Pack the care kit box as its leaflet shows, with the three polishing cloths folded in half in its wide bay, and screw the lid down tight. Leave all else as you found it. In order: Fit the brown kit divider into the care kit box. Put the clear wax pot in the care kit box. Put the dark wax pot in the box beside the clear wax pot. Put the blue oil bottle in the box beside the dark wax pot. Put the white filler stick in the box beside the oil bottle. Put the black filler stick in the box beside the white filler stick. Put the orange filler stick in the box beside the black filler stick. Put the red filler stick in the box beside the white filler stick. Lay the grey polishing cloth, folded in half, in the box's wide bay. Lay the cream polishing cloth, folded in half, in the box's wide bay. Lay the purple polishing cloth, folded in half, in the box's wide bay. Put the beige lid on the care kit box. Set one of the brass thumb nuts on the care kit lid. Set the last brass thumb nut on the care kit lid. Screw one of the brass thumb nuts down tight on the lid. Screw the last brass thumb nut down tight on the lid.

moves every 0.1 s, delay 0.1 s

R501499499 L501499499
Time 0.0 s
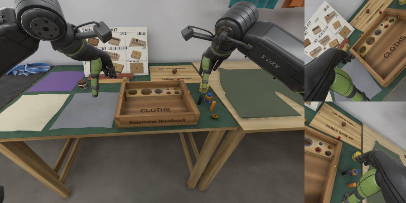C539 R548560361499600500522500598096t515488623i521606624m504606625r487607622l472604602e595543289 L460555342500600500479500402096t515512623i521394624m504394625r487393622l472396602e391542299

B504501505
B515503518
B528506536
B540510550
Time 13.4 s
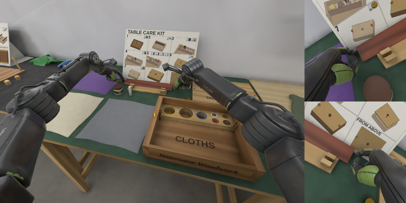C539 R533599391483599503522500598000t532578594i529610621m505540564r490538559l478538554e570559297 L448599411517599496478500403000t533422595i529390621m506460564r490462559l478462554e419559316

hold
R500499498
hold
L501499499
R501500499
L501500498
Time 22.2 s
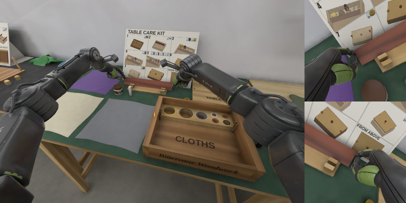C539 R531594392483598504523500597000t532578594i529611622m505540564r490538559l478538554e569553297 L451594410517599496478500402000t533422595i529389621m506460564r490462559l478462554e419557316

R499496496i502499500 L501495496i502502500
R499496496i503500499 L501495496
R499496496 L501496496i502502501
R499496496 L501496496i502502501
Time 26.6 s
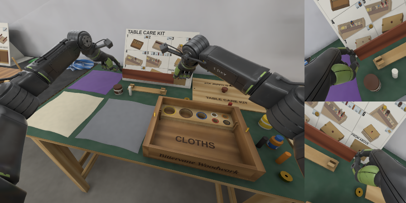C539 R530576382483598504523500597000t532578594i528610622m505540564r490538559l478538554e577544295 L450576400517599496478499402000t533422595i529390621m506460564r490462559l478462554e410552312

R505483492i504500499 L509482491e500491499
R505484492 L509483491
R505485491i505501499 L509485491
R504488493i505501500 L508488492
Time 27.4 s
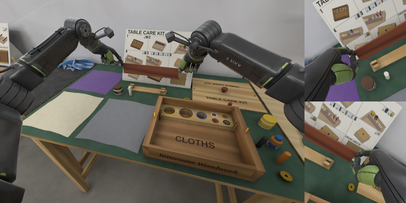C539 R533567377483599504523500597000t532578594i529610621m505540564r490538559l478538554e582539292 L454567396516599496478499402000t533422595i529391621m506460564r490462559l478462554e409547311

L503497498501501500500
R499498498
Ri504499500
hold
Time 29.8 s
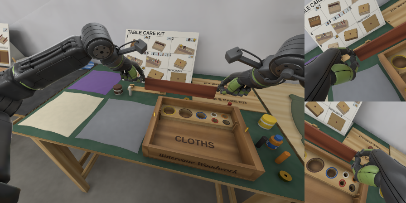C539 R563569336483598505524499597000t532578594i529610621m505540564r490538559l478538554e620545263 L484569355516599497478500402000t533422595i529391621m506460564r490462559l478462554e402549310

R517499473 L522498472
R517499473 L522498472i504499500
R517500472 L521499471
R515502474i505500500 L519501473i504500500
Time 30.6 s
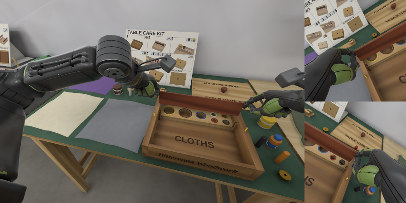C539 R577572316483599505524499597000t532578594i528610622m505540564r490538559l478538554e630550239 L497571335516599497479500402000t533422595i528391622m506460564r490462559l478462554e411545315

R500505491i505500499 L504504491i505500499e503504502
R499503495 L503502494e502501501
R498500498
R497499499
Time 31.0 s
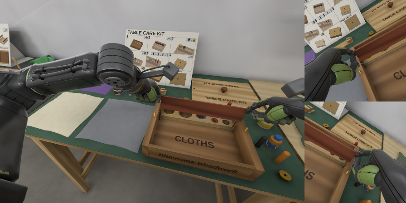C539 R578574313483599504524500597000t532578594i528609621m505540564r490538559l478538554e632551235 L499573332516599496478500402000t533422595i528391621m506460564r490462559l478462554e412546315

Ri505499500
Li506501500
R497499500 L501500499
R496499502i506500500 L501502501i506501501
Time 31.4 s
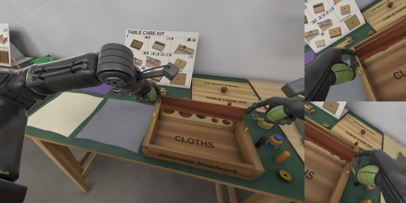C539 R578574313483599504524500597000t532578594i528609621m505540564r490538559l478538554e632551234 L499573332516599496478500402000t533422595i528391621m506460564r490462559l478462554e412546315

R496500503i506501500 L501503503
R496500503i506500500 L501503503i505500500
R496500503500498501500i506500500 L500502503i505499499
R496501503 L501502502i506499499
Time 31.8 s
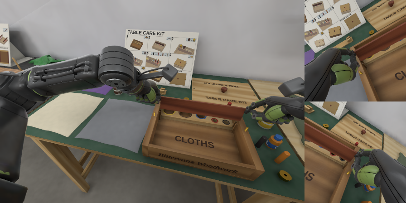C539 R578575314483599504524500597000t532578594i528610621m505540564r490538559l478538554e631551235 L498575333516599496479499402000t533422595i529391622m506460564r490462559l478462554e411547315

R496501501 L501502500
R497501500 L502502499
R497502500 L502502498
R497502500 L502502498
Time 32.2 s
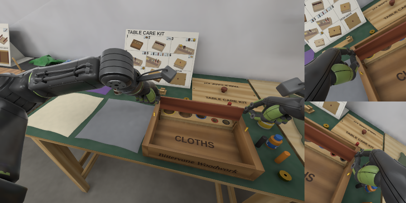C539 R577576314483598504524500597000t532578594i529609622m505540564r490538559l478538554e631551236 L498576334516599496479499402000t533422595i529390621m506460564r490462559l478462554e411548315

R497502499i506501499 L502503498
R497502499 L502502498
R497502500 L502501499
R497501500 L502501499
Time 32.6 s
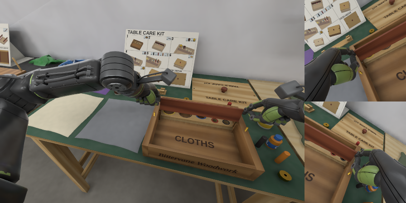C539 R577577314483598504524500597000t532578594i529610621m505540564r490538559l478538554e632552236 L498578334516599496479499402000t533422595i529390621m506460564r490462559l478462554e411549315

hold
Ri506499500
hold
hold
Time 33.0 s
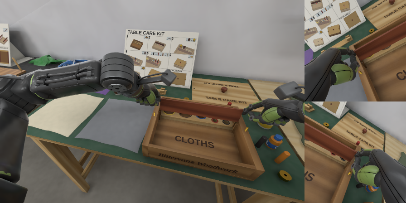C539 R577577315483598504524500597000t532578594i529610621m505540564r490538559l478538554e632552236 L498578334516599496479499402000t533422595i529390621m506460564r490462559l478462554e411549315

hold
R497499499 L501499498
R496499498 L500499497
R496499497
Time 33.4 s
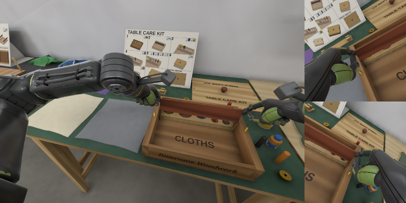C539 R577577314483598504524500597000t532578594i529610621m505540564r490538559l478538554e632552236 L498578334516599496479499402000t533422595i529390621m506460564r490462559l478462554e410549315

R497500498 L501499497
L501500498i505501500
R497501500i505500500 L501501498
R497501500
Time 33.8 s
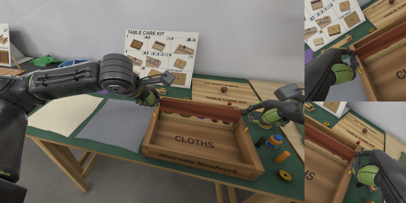C539 R577578314483598504524500597000t532578594i529610621m505540564r490538559l478538554e632552235 L498578333516599496479499402000t533422595i529390621m506460564r490462559l478462554e410549315

R497501499 L502501499
R497501499 L502501499
R497502500 L501502498
R497502500 L501502498
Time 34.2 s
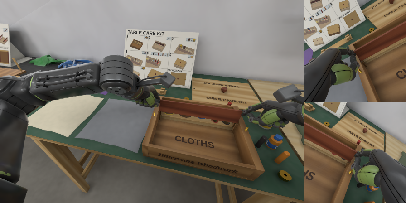C539 R577578314483598504524500597000t532578594i529611621m505540564r490538559l478538554e632552235 L498579333516599496479499402000t533422595i529390622m506460564r490462559l478462554e410550315

R497503499
R499499499500500500500i504499500 L500499499500500500500
R498498500500499500500 L501498499500501500500
hold
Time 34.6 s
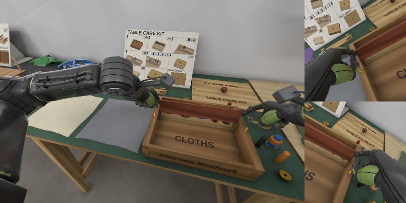C539 R577579314483598505525499597000t532578594i530611621m505540564r490538559l478538554e632552235 L497580333516599496480499402000t533422595i530390621m506460564r490462559l478462554e410550315

Ri503499500
hold
Ri503499500
Li503499499
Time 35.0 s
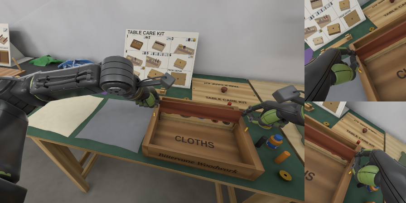C539 R577579314483598505525500597000t532578594i529609622m505540564r490538559l478538554e632552235 L497580333516599496479499402000t533422595i530391622m506460564r490462559l478462554e410550315

R497499499 L502500498501502499500
R497501499500498500500 L502501498
R497502499i504500499 L501502498
R497503499 L501503498
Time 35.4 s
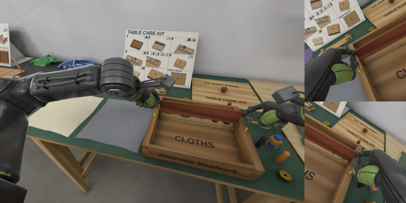C539 R577579314483598504524500597000t532578594i528609621m505540564r490538559l478538554e632552235 L498580333517599496479500402000t533422595i529390621m506460564r490462559l478462554e410550315

R497503499 L501503498i504500500
R497503499i504499500 L501503498
R497503499i504498500 L501503498i504500500
R497503499i504498501 L501503497
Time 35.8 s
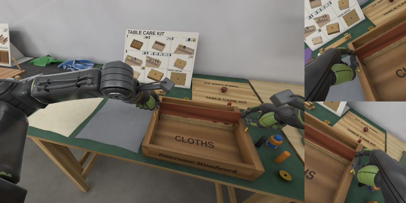C539 R577581314483598504524500597000t532578594i528610621m505540564r490538559l478538554e632553235 L498582333517599496479500402000t533422595i529390621m506460564r490462559l478462554e410551315

R498504499i504498501 L501502497500502500500
R498504499i504498501 L501502498
R497503499i504500500 L501503498
R497503499i505500500 L501503499
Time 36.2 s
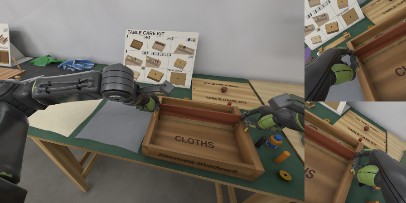C539 R577583314483598504524500597000t532578594i528608622m505540564r490538559l478538554e632554234 L498584332516599496478500402000t533422595i528390621m506460564r490462559l478462554e410552315

R497503499i505501500 L501503499
Ri505501500
hold
hold
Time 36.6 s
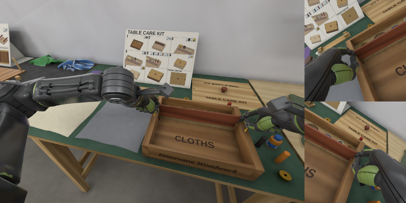C539 R577584314483598504524500597000t532578594i528610622m505540564r490538559l478538554e632554234 L497585332516599496479500402000t533422595i528390621m506460564r490462559l478462554e409553315

R498499500i505501499 L501499499i505500500
R499500500 L500500499
R500500499 L499500499
hold
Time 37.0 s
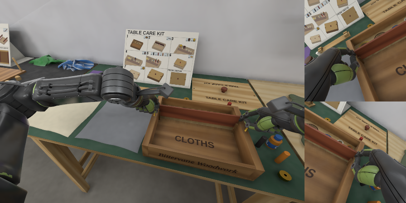C539 R577584314483598504524500597000t532578594i529610621m505540564r490538559l478538554e632554234 L497585333516599496478500402000t533422595i529390621m506460564r490462559l478462554e409553315

R499499499i504500500 L500499499
R500499499 L499499499i503500500
hold
R500499500i502500500 L499499500
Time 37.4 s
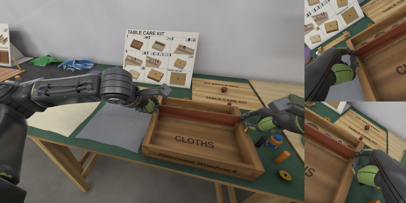C539 R578584313483598504524500597000t532578594i531610621m505540564r490538559l478538554e632554233 L497585332516599496478500402000t533422595i530390621m506460564r490462559l478462554e408553314

R500499500 L499499500i502500500
R501499499i501500499 L498498500
R502497498 L497497500i501500500
R502495498i500500499 L496495500i500499500
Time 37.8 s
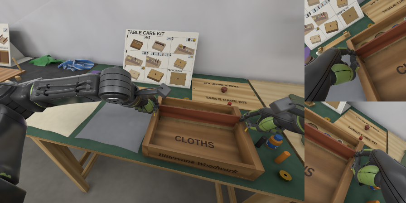C539 R578584313483598504523500597000t532578594i531610621m505540564r490538559l478538554e632554232 L496585333516599496477500403000t533422595i531390621m506460564r490462559l478462554e408553314

R502493499i499500500 L496493500i498500500
R502492499i498500501 L497492500
R501494499i498500501 L498494500i498501500
hold
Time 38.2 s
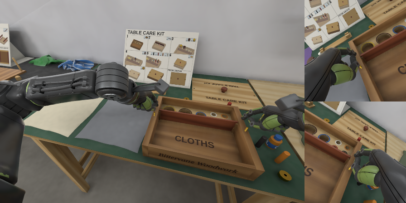C539 R579582313483598504523500597000t532578594i530610621m505540564r490538559l478538554e632554231 L495582333517599496477500403000t533422595i530390622m506460564r490462559l478462554e407552313

hold
R500499500
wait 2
L499500500
R498499500 L498501500
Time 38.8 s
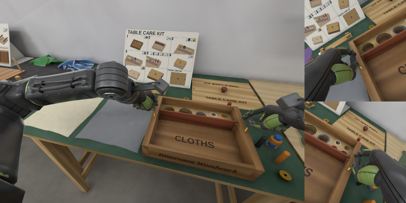C539 R579582313483598504523500597000t532578594i529610622m505540564r490538559l478538554e632554231 L495582333516599496477500403000t533422595i529390621m506460564r490462559l478462554e407552313

hold
hold
hold
R500497500499501500500 L499495501500501500500
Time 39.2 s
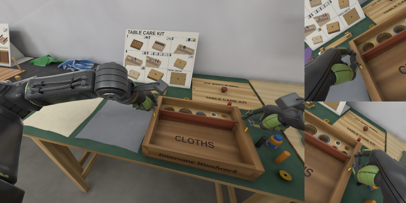C539 R579582313483598504523500597000t532578594i529610622m505540564r490538559l478538554e632554232 L495583333516599496477500403000t533422595i529390621m506460564r490462559l478462554e406552313

R501494500499503499500 L497490502500503500500
R502490501500506499500 L495484504501506501500
R503487502499508499500 L493479507502508501500
R504484503499510498500 L489478514502510501500
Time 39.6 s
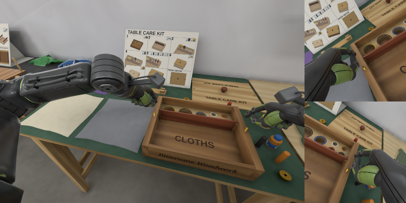C539 R580579314484599504529500596000t532578594i529610622m505540564r490538559l478538554e632553234 L493578335515599496471500404000t533422595i529390621m506460564r490462559l478462554e405551312

R506483504499511498500 L484481520501511501500
R510485507498512498500 L481489525501512501500
R513489510498513498500 L480496528502512502500
R514494511499513497500 L480499529502512502500
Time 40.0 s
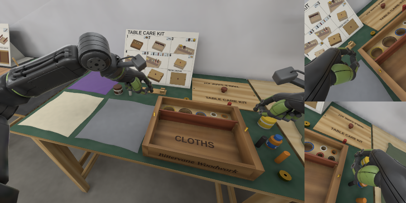C539 R584573317487599504545502589000t532578594i529610622m505540564r490538559l478538554e631550240 L486571344513599495455501411000t533422595i529390621m506460564r490462559l478462554e400550309

R515498511499512497500 L480500528502512502500
R516499511498512498500 L480500528502512502500
R516499511498512498500 L480500529502513502500
R516499511499512498500 L480499529502513502500e499500499
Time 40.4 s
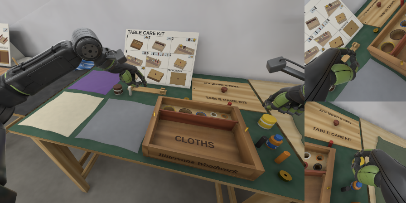C539 R591572322491600504562503579000t532578594i529610622m505540564r490538559l478538554e629549245 L478572357509599495439502421000t533422595i529390621m506460564r490462559l478462554e397553307

R516499512499512498500 L480500528502512502500
R516499511499513498500 L480499527502512502500
R516498511499513497500 L480500528502512502500
R516499511498512497500 L480500528502512502500
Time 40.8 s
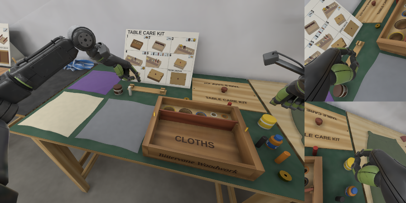C539 R599572327494600503576502565000t532578594i529610622m505540564r490538559l478538554e627548250 L469572370506600496425501434000t533422595i529390621m506460564r490462559l478462554e399553308

R516499511498512498500 L480500528502513502500
R516499511499512498500 L481500528502513502500
R516500511499512498500e493494512 L480499528502512502500
R516501511499513497500e492490512 L480500528502512502500
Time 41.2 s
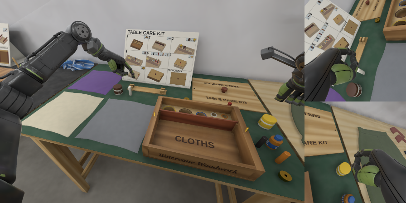C539 R606572332498600501586502550000t532578594i529610622m505540564r490538559l478538554e624546255 L460572383503600497413501450000t533422595i529390621m506460564r490462559l478462554e405553312

R515503511499512497500e492490511 L481503527502512502500
R514509510499507499500 L485510523502508502500
R513515509500503500500 L489515518
R509516506 L492517512501501501500
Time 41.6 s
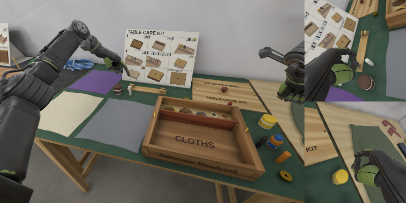C539 R614573337500600499592501538000t532578594i529610622m505540564r490538559l478538554e623541259 L454573393501600499407501462000t533422595i529390621m506460564r490462559l478462554e420547317

R506514504 L495515508
R504510502 L497511505
R502507501 L498507503
hold
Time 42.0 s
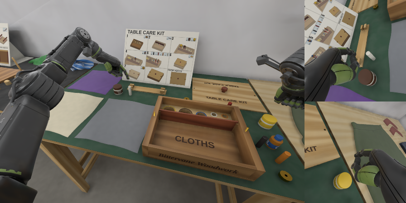C539 R617579339500600499593500538000t532578594i529610622m505540564r490538559l478538554e623544260 L452579397500600500407500463000t533422595i529390621m506460564r490462559l478462554e426548319

R500500499
hold
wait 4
L501498498
hold
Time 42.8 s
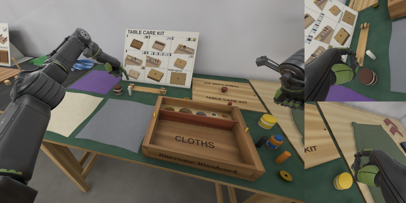C539 R617580339500600500593500538000t532578594i529610622m505540564r490538559l478538554e624545260 L452580397500600500407500463000t533422595i529390621m506460564r490462559l478462554e426548319

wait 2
Rt500498502i499500500m500500501
Rt499485515i498499501m500498512
Rt494456530i496497502m500510540r500500502l500500501
Rt489429529i496496503m500541557r500501505l501501503
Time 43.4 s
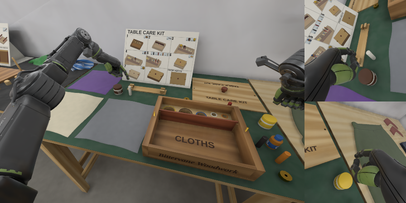C539 R617580339500600500593500538000t532571602i528610622m505538571r490538559l478538554e624545260 L452580397500600500407500463000t533422595i529390621m506460564r490462559l478462554e426548319

Rt487431516m501565547
Rt487447501i498498501m501557523r500501504l501501504
Rm500532503r500501503
Rm500512499
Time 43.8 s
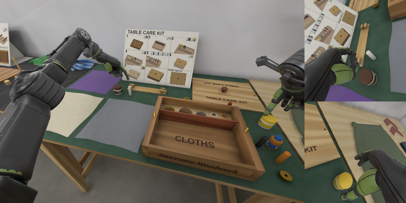C539 R617580339500600500593500538092t518496625i524606624m506600626r490539564l479539558e624545260 L452580397500600500407500463000t533422595i529390621m506460564r490462559l478462554e426548319

hold
Rm500502500
Rt500499500
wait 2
Lt500505506i499500500m500500503
Lt497524522i497502502m499501520r500500501
Lt491561532i496504503m500477551r500500502l501500501
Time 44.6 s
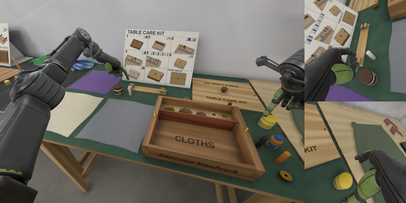C539 R617580339500600500593500538096t515488623i524606624m506607625r490540565l479539559e624545260 L452580397500600500407500463000t533423595i529390621m506460564r490462559l478462554e426548319

Lt488574525i496505503m500446557r500499505l501499503
Lt486563509i497503501m501435540l501499504
Lt489540497m501452513
Lm501477500
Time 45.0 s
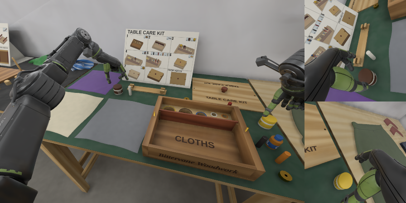C539 R617580339500600500593500538096t515488623i524606624m506607625r490540565l479539559e624545260 L452580397500600500407500463072t522493627i524395624m506416625r490462563l479462557e426548319

Lr500499501l500500501
Lt499503499
Lr500499501
Lr500499501
hold
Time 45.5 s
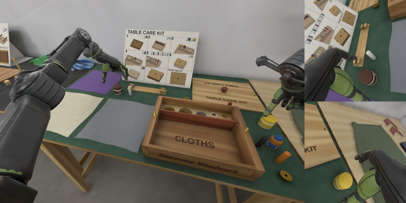C539 R617580339500600500593500538096t515488623i524606624m506607625r490540565l479539559e624545260 L452580397500600500407500463096t515512623i523398625m507393625r491460565l479461559e426548319

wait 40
R500500499t500517501i500485501m500488500 L500500499t500489501i500510500m500512500
R500502499 L500502499
R499503498t500515501i500487500m500488500 L501504499t500487501m500512500
R499504498m500489500 L501504499t500489500i500507499m500511500
R499504498t500503500i500496500m500495500 L501504499t500490501i500503500m500505500l500499500
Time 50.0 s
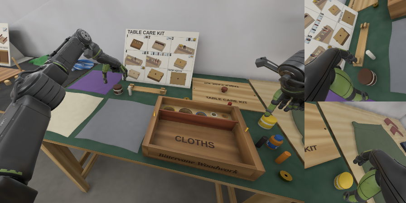C539 R617581339500600500593500538074t515504624i524591625m506595625r490540565l479539559e624545259 L452581397500600500407500463079t515501624i523408626m507405625r491460566l479462559e426549319

R499504498m500495500 L501505499t500495500i500504500m500505500
R499504498t500505500m501500500 L501505498t500491500i500504500m500504500
R499505498t500501500m500498500 L500504498500499500500t500501500i500502500m500502500
R499505498i500499500 L500504499t500494500i500504500m500504500
